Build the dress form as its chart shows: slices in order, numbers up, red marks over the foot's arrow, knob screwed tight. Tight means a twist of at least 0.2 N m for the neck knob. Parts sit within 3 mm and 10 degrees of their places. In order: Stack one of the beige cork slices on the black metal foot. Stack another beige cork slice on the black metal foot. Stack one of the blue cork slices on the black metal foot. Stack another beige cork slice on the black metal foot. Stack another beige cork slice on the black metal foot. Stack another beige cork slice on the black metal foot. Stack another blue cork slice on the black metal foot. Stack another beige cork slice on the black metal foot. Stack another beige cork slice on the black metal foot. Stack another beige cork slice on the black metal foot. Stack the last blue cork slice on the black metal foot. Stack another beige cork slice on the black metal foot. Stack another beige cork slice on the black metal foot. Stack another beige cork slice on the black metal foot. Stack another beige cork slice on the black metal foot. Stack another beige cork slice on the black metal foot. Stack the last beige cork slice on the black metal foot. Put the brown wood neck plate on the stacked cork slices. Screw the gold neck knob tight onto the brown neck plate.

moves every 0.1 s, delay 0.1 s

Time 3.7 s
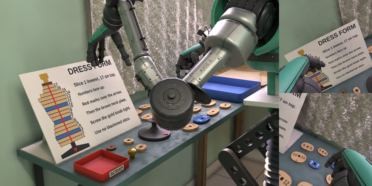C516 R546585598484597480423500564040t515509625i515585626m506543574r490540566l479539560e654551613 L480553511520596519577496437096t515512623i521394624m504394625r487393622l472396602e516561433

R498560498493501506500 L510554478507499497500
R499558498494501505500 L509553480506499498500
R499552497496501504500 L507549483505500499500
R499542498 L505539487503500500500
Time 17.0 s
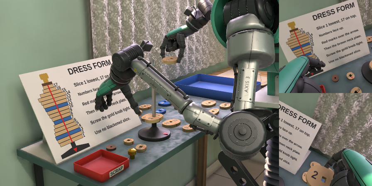C516 R528559580481597485421494561034t515513625i515579625m506545563r490542556l478542551e622547617 L485583501524592531578501437096t515512623i521394624m504394625r487393622l472396602e552577426

R474475454496500498500
R473483453
R474492455499500500500
R478498462
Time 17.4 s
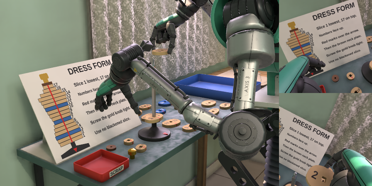C516 R516549559484597480421500561034t515513625i515579625m506545563r490543556l478542551e593543607 L485583501524592531578501437096t515512623i521394624m504394625r487393622l472396602e552577426

R484501473
R492502486
R497501495
R500500500
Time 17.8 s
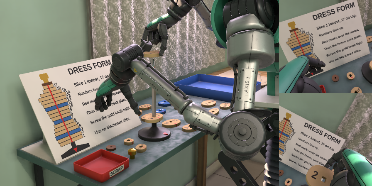C516 R510549550484597480421500561034t515513625i515579625m506545563r490543556l478542551e587543602 L484583501524592531578501437096t515512623i521394624m504394625r487393622l472396602e552577426

hold
hold
R500503500
R500506500500501500500
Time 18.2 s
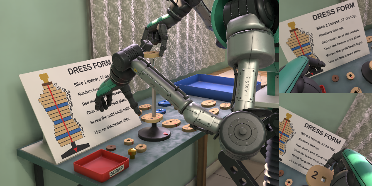C516 R510549550484597480421500561034t515513625i515579625m506545563r490543556l478542551e587543602 L485583501524592531578501437096t515512623i521394624m504394625r487393622l472396602e552577426

R501510500
R501513500
R500516500e506505503
R500518500
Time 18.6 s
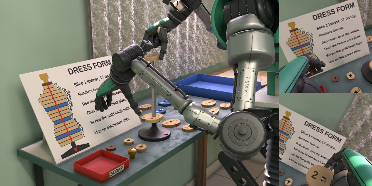C516 R510553550484597480421500562034t515513625i515579625m506545563r490543556l478542551e588545602 L485583501524592531578501437096t515512623i521394624m504394625r487393622l472396602e552577426

R500519500
R501522500
R500533500
R500544501
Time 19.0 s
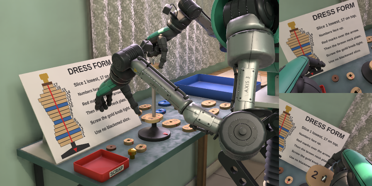C516 R510561550484597480421500562034t516513625i515579625m506545563r490543556l478542551e591547602 L485583501524592531578501437096t515512623i521394624m504394625r487393622l472396602e552577426

R501552501e516518500
R501552500e516517500
R501552500e515517498
R500552500e514518496
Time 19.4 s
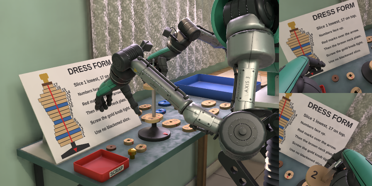C516 R510582550484597480421500562034t516513625i515579625m506545563r490543556l478542551e598556602 L485583501524592531578501437096t515512623i521394624m504394625r487393622l472396602e552577426

R500552501e513517495
R500550501e511515494
R501534500
R501517500
